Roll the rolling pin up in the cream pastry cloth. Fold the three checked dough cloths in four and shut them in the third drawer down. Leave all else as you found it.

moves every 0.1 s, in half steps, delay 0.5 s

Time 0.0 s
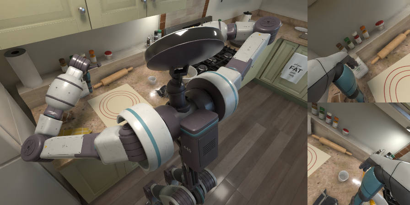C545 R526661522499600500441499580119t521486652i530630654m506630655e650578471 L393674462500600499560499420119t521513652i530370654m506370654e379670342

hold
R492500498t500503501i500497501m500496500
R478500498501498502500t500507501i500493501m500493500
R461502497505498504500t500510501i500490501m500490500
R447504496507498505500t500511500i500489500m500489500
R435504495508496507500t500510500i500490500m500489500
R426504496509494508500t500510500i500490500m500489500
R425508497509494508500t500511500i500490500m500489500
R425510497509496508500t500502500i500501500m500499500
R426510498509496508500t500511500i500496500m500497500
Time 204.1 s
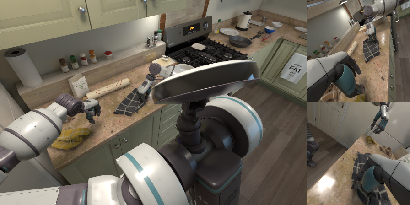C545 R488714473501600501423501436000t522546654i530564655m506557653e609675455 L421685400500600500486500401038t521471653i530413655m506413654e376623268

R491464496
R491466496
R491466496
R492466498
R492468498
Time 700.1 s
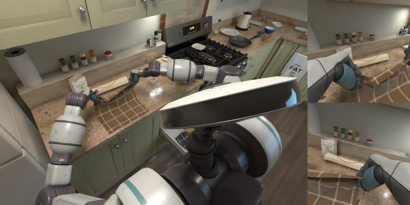C545 R463690485465593490444488582000t520553653i531564655m505561653e611638447 L412691442533587536558511419000t521452654i531438655m509440654e407691295

R488540519503502501500e482514501 L487542517
R490532515e487512501 L489532513501498502500
R493526508501502502500e490514499 L493524508501498502500
L496510505
R501502502 L498502501
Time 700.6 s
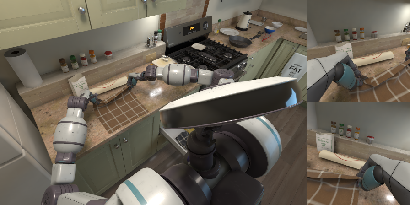C545 R459701492464593492445485582000t520553653i531563655m505561653e605644447 L407702449532587538559513420000t521452654i531438655m509440654e411694298

hold
hold
hold
hold
L498498501
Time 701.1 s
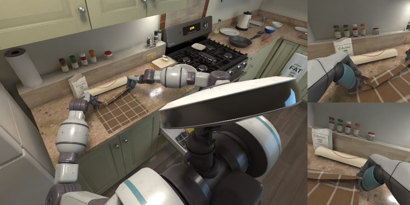C545 R456708495463593493446484582000t520553653i531563655m505561653e603646447 L405709452530587539559515421000t521452654i531438655m509440654e412695299

hold
hold
hold
Rt506534484i498474488m502490495 Lt505464483
Rt504520491i498486494m501500498 Lt503477490i498512494m497502497
Rt502493499i500509500m501517501 Lt501503498i499487502m498484501
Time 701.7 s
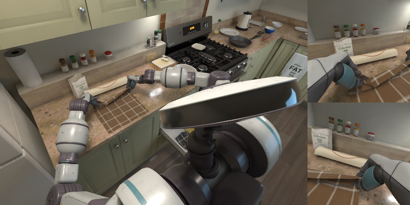C545 R457708495463593494446484583000t520553653i531563655m505561653e603646447 L405709452530587539559515421000t521452654i531438655m509440654e412695299

Rt502475500i500521500m500524501 Lt500522499i500474500m498466503
Rt503470501i500526500m501521500 Lt501527500i500474500m499470501
Rt502474501i500521499m500518500 Li500479499
Rt500489500i500511499m500510500 Lt500509500i500491499m499495498
Rt500498500m500505501
hold
Lm500501500
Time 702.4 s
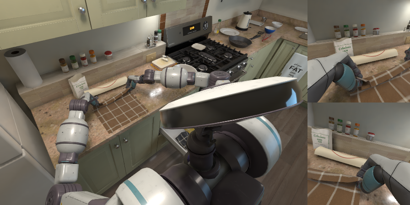C545 R457708495463593494446484583006t520547652i530571655m506575654e603646447 L405709452530587539559515421007t521455652i529428656m507426655e412695299

hold
hold
hold
hold
R500498500 L500498500
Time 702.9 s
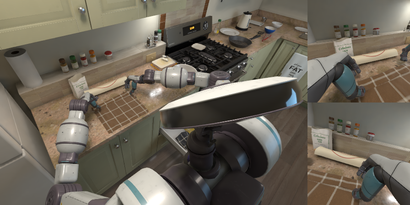C545 R457708495463593494446484583048t522524653i530592654m506592655e603646447 L405709452530587539559515421048t521476653i530408654m505408654e412695299

R499490503501500497500 L497490502499500503500
R498480505502498496500 L495480503496500505500
R498468508503498494500 L492468502492500507500
R498462508504500491500 L493462499492500509500
R498458505505500488500 L493458499488500511500
R498460501504498486500 L496462498486498512500
R501466490503496485500e486466508 L505464493485498513500
R506472478502496483500 L515472482480498514500
R512474464501496481500 L524474470478496515500e482468513
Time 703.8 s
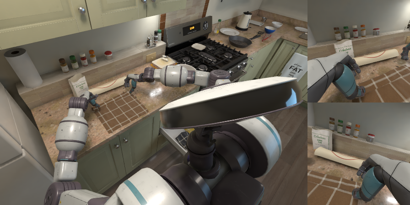C545 R457703496466594495445484582048t522524653i530592654m506592655e601643448 L403704452527589536559514420048t521476653i530408654m505408654e410691302

R516480454501496481500 L531478462478496515500
R516486454502498483500 L533488461479496512500
R516496459503498485500 L531496466481498511500
R513510463503498485500 L530510472483498510500
R513520465501498486500 L527522475484496509500
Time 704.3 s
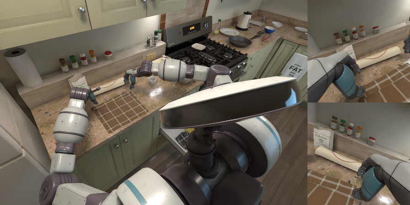C545 R457695495477597497442488581048t522524653i530592654m506592655e599637449 L403696450517595525559511420048t521476653i530408654m505409654e407685306

R510528469500498488500 L525530479488496507500
R510530473501498490500e494498501 L520532482490498506500
R509528479502500492500 L514528485491498505500
R506520485502500495500 L512522489492498502500
R502514492 L506512494
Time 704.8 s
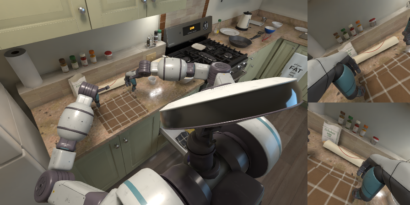C545 R463694483492600499439496579048t522524653i530592654m506592655e599634449 L411694439505600509561504421048t521476653i530408654m505409654e405682307

L502506499498500501500
hold
hold
R500504500 L500506500
R500512500 L501512502
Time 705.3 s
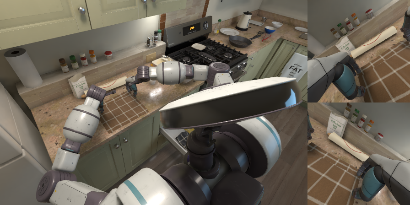C545 R465700477499600501438499579048t522524653i530592654m506592655e598634450 L415701435501600501563500422048t521476653i530408654m505409654e406683307

R500520500 L503520501
R500524500 L503524501
R502530499 L503530501e502506495
R502534499 L501534502
R502532499 L501532502
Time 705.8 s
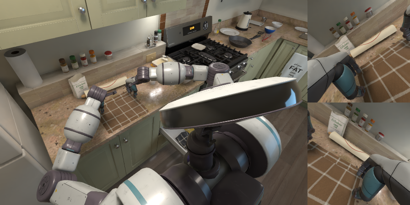C545 R465701477500600501438499578048t522524653i530592654m506592655e598635449 L415702435500600501563500422048t521476653i530408654m505409654e407684307

R500526500 L503530501
R501522502 L503522501
R501516502 L500516500
R500508500 L500508500
hold
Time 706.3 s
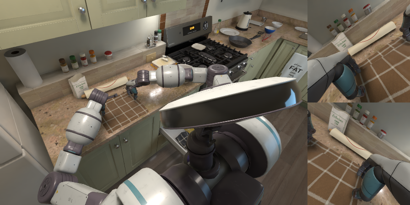C545 R465708477500600500438499578048t522524653i530592654m506592655e598638449 L416710435500600500563500422048t521476653i530408654m505408654e408686306

hold
hold
hold
hold
R500504500 L501504502
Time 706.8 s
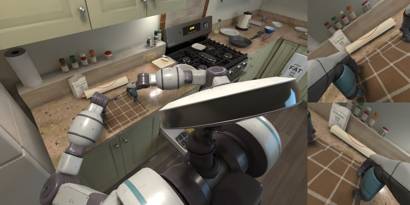C545 R465712477500600500438499578048t522524653i530592654m506592655e597640449 L416714435500600501563500422048t521476653i530408654m505409654e408688305

R500508500 L500506500
R500510500 L500508500
R500508500 L500508500
R500508500 L500510500
R502510499 L500510500
R502512499 L500510500t500498500i500501500
R500512500499500498500 Lt500494500i500504500m500502500
Lt501490499i500507499m500503499
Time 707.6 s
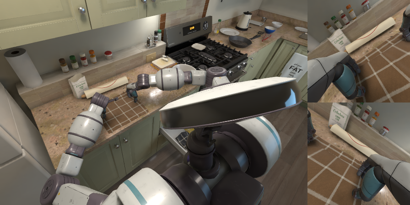C545 R465714477499600501438499578047t522524653i530592654m506591654e597641449 L416715435500600501563500422048t521476653i530408654m505409654e409688305

hold
Rm500501500 Lt501494500m500502500
Lt500499500i500500501
Lt500501501i500498501
Ri500499501 L497510502498500501500i500499501m500501501
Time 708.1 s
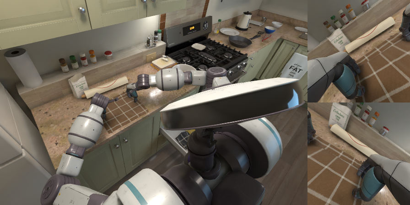C545 R465714477500600501438499578047t521524653i530592654m506592654e597641449 L417716435500600500563500422044t521474653i530410654m505409654e409689305

R500510500 L497510502497500499500
Rm500501501 Lm500501500
Rm500500501 L498510501i500499500m500501500
hold
L498508501
hold
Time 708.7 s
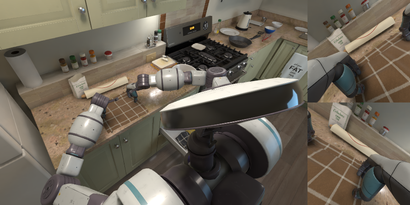C545 R465714477499600501438499579047t521524653i530592655m506592654e597641449 L416716435501600500562499422035t522469653i530415654m505413654e409688305

Lt499501500
Ri500500499
hold
Rm500500499
Rt499500500
R500510500500500500500 L500510500
hold
R501510502i500500501m500500501
Rt500499500
hold
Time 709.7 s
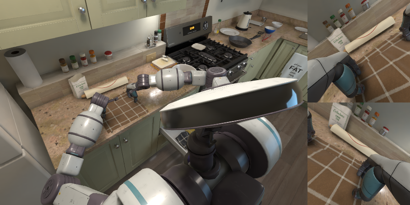C545 R465714477500600501438499579047t521524653i530591654m506592654e597641449 L416716435501600500563499422035t522470653i530415654m506414654e409688305

Ri500501500
hold
R501512502
Rm500501500
Rt500501500i500498500m500498500 Lt500498500i500501500m500501500
Rt500505500i500495500m500495500 Lt501488498i500507499m500504499
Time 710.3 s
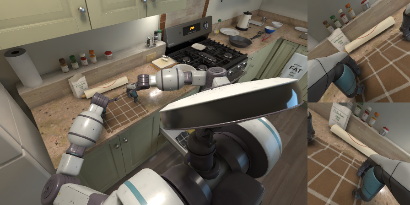C545 R465714477499600501438499579047t521524653i530591655m506591654e597641449 L416716435501600500563499422035t522470653i530415654m506414654e409689305

Lt502476494i500515497m501508498
Ri500495500m500495500 Lt503468489i500520494m501511496
Rt500505500i500495500m500495500 Lt502475491i500517495m501510497
R501510502t500505500i500495500m500495500 L498506501t501485494i500511496m500508498
Rt500506500i500495500m500495500 L498508501t501488496i499511497
Rt500506500i500495500m500495500 Lt502490497i499511497m500505500
Rt500507500i500495500m500495500 Lt502490496i499512496m500505500
Rt500507499i500495500m500495500 L498510501t503488496i500513496m500505500
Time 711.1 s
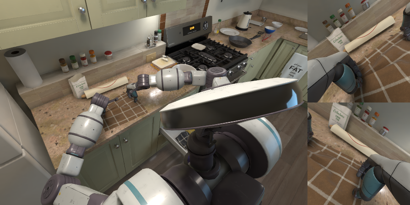C545 R465714477499600501438499579039t521526653i530586655m506585654e597641449 L416717435501600499563499422000t523445646i530429651m506425651e409689305

R499512503t500508499i500495500m500495500 Lt503486495i500515495m500505500
Rt500508499i500495500m500495500 L498512501m500504499
Rt500506500i500495500m500495500 Lt504484494i499516494m500505499
Rt500505500i500495500m500495500 Lt504483492i499517493m500506498
R499502503t500505500i500495500m500495500 L499502503500500500500t501513506i500495502m500495503
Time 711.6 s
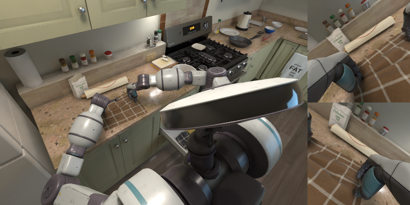C545 R466714477500600500438499579028t521529654i530578655m506577654e597641449 L417716435501600500562500422000t521442646i529431652m506432651e409689305

Rt500506500i500494500m500495500 Lt501510506i500498502m500498503
R498504504t500506500i500494500m500495500 L498504504t501508505i500500502m500500503
Rt500506500i500494500m500495500 Lt500500502
Rt500506500i500494499m500495500 Lt500497501i500504501m500504501
Rt500507500i500495499m500495500 Lt500496500i500505500m500505500
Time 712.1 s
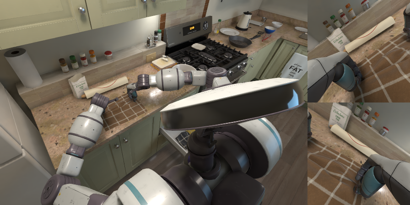C545 R465714477499600501438499579012t521537653i530571655m506570654e597641449 L416716435501600500563500422000t521443648i530432653m506434652e409689305

R498500501t500508499 L500504500t500495500i500506500m500505500
R498494501t500505499i500499500m500498499 L500498500t501493498i500506498m500502499
R498486501t501519494i499489496m500493496 L500488500t502480492i499515494m500506496
R499476503t503531488i499480492m501488494 L500476500t504467485i499523490m501511494
R501468502t505538483i498474488m501488494 L500468500t505463483i498526488m501512494
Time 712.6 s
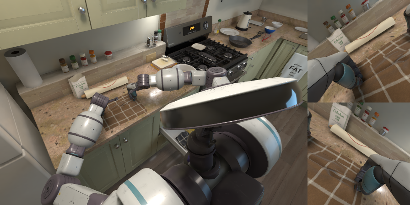C545 R465714477499600501438499579000t521543654i530563655m506564655e597641449 L416715435500600501563500422000t521449654i530432655m506435655e409689305

R500464500 L498466501
R498464501497500499500 L498464501498500501500t506465483
R498464501e499478503 L499462503t501503500i500500499m500496501
R499466503m502491495 L499466503
R499468503 L500468500
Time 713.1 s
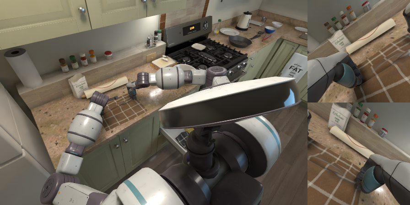C545 R465709478499600501438499579000t520546654i528562655m506559654e598639449 L416711436501600500562500422000t520446653i528435655m506439654e408687306

R500476500 L500474500t502490497i499508497m500502499
R500482500 L500480500t502486495i499511496m500504498
R498488501 L501490502t502491497i499507497m500502498
L500498500t501498499i499503499m501500500
L500500500t501500500i500501500
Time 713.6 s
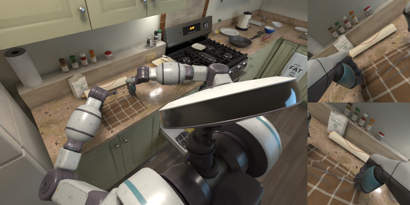C545 R465699478500600500438500579000t522546654i531561655m507559654e598635449 L416702436500600500563500422000t521449653i530434655m506436655e407683309

Lt501499499
R500500500500498500500 Li500502499
Lt501499499
L500502500t501497499i500503499
hold
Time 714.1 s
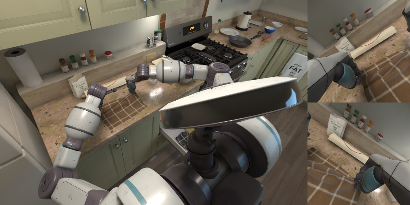C545 R465697478500600500438500579000t522546654i531561655m507559654e598634450 L416699436500600499562500422000t520448653i530434655m506436654e407682310

L500504500
hold
hold
Li500502499
hold
Lt501497499
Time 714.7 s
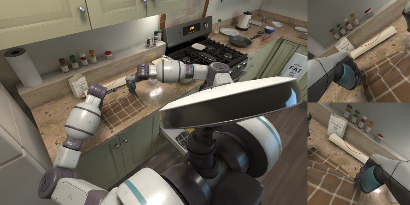C545 R465697478500600500437500578000t522546654i531561655m507559654e598634450 L416699436500600499562500422000t520449652i530435655m506437654e407682310

hold
hold
hold
Lt500498499
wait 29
Lt500502500i500497500m499496500
Lt500513501i501487501m499490500
Lt500522501i500482501m499475503
Lt501521500i499480500m500482500
Lt501513500m500486500
hold
Li500498500
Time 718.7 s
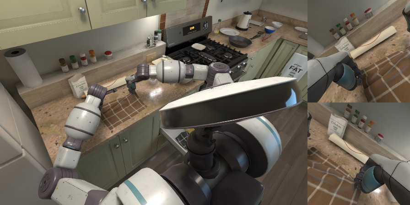C545 R465697478500600500437500578000t522546654i531561655m507559654e598634450 L416699436500600499562500422000t520450652i531434654m506435654e407682310

Li500501500
Lt500499500i500501500
hold
hold
hold
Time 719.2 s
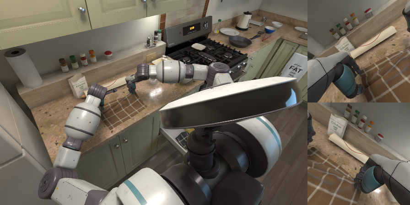C545 R465697478500600500437500578000t522546654i531561655m507559654e598634450 L416699436500600499562500422039t521472653i530412655m505413655e407682310

L503502501
L504506500
L505510502
L506514503e500502500
L507518505e500502500
L506522503
L505522502
L505522502
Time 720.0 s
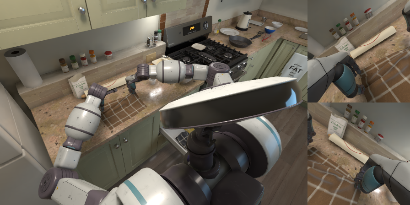C545 R465697478500600500437500578000t522546654i531561655m507559654e598634450 L416700436500600499562499422038t521471653i530413655m505412655e407683310

L503522501
L501522502
L500522500
L500522500
L500522500500498500500
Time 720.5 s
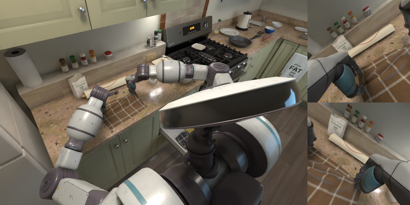C545 R465697478500600500437500578000t522546654i531561655m507559654e598634450 L418705437500600499562499422038t521471653i530413655m505412655e408685309

L500522500
L500516500
L500512500
hold
hold
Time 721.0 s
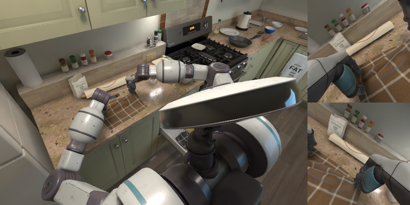C545 R465697478500600500437500578000t522546654i531561655m507559654e598634450 L418710437500600499562499422038t521471653i530413655m505412655e409687308

L500500500
hold
hold
L500502500
L500506500
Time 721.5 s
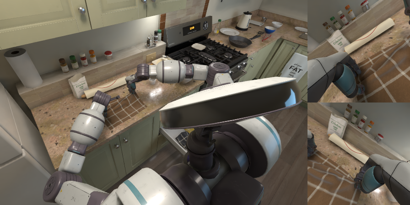C545 R465697478500600500437500578000t522546654i531561655m507559654e598634450 L418714437500600499563499422038t521471653i530413655m505412655e410688308

L500508500
L500508500
L500508500
L500508500
L500510500
hold
Lm501500500
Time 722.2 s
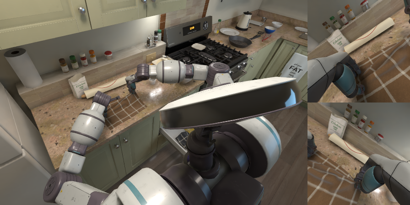C545 R465697478500600500437500578000t522546654i531561655m507559654e598634450 L418715437500600499563499422038t521471653i530413655m505412655e410689307

hold
hold
Li499499500m500499500
hold
hold
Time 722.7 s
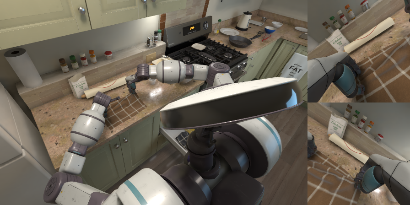C545 R465697478500600500437500578000t522546654i531561655m507559654e598634450 L418716437500600500563500422038t521471653i530413655m506413654e410689307

L500510500i500499500
R500500500 Lt501501501
Lt501499500i501502500m500501500
Lt500496500i501504500m500504500
L500508500t500495500
Li500504500m500504500
Lt501495500i500504500m500504500
Lt501495500i500504500m500504500
Lt501494500i500504500m500504501
Li500504500m500504500
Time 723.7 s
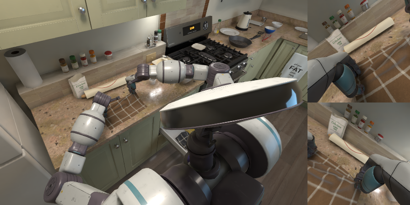C545 R465697478500600500437500578000t522546654i531561655m507559654e598634450 L418716437500600500563499422036t521471653i530414654m506414654e410689308

Lt501493499i500504500m500504500
Lt500493499i500504500m500505500
Li500504500m500504500
Lt500495500i500505500m500505500
Lt500495500i500505500m500505500
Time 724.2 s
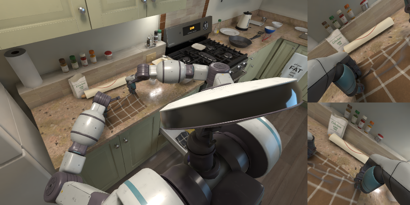C545 R465697478500600500437500578000t522546654i531561655m507559654e598634450 L419716437501600499563499422026t521467654i530421654m506421654e411689308

Li500505500
Lt500494500i500505500m500505500
Lt500493500i500505500m500505500
Lt500492499i500506500m500505500
Lt501491499i500506500m500505500
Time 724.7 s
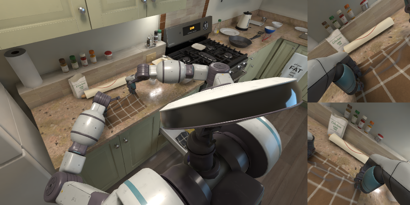C545 R465697478500600500437500578000t522546654i531561655m507559654e598634450 L419716437500600499563499422015t521462653i530426655m506427654e411689308

Lt501490499i500506499m500505500
Li500505499m500504500
Lt501495499m500501500
Lt502481494i499513495m500506497
Lt504468487i498522490m501510494
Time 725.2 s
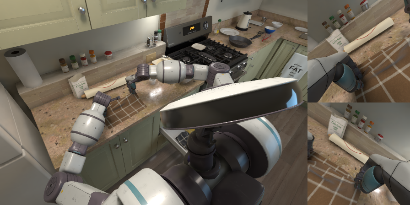C545 R465696478500600500437500578000t522546654i531561655m507559654e598634450 L419715437501600499563499422004t521459654i530433655m506434654e411689308

Lt505460482i497526488m501513493
hold
hold
Li497525488
hold
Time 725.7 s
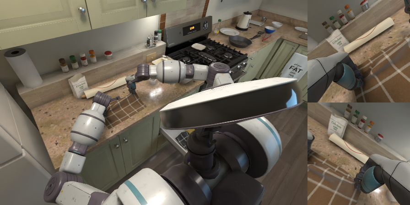C545 R465697478500600500437500578000t522546654i531561655m507559654e598634450 L419715437500600500563499422000t521454654i531437655m506438655e411689308

hold
Lt506463483
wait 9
L497510499
hold
hold
hold
hold
L497500499
L496496500
L495486498
L495478496
L494466497
L496466500
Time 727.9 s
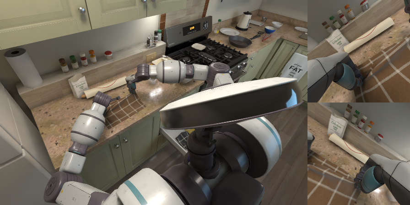C545 R465697478500600500437500578000t522546654i531561655m507559654e598634450 L419716437500600500563500422000t520452654i531438655m506439654e411689308

L495462503
L497464502
L496466500
L496470500
L496476500
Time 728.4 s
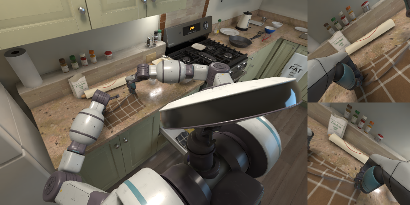C545 R465697478500600500437500578000t522546654i531561655m507559654e598634450 L417710437500600499563500422000t518451653i530440654m506438655e409687309

L498484501
L498492501
L500498500
hold
hold
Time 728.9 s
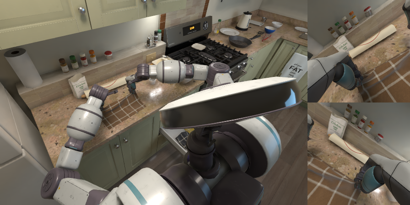C545 R465697478500600500437500578000t522546654i531561655m507559654e598634450 L416701437500600500563500422000t518451653i530440654m506438655e408684311

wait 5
R500492500 L500492500e495492498
R498482501 L500482500
R499470503 L498470501
R499466503 L498464501500502500500
R498458504 L497456502
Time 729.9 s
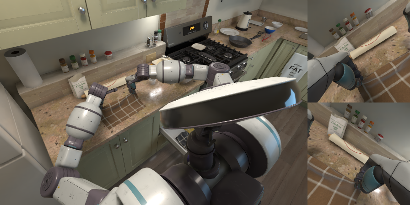C545 R465697478500600500437500578000t522546654i531561655m507559654e598634450 L416700437500600499563499422000t518451653i530440654m506438655e408683311

R496452505 L496450505
R494450506 L496450505
R495450507e490474503 L496450505
R495454507499500498500 L495452507
R493452511 L493450508
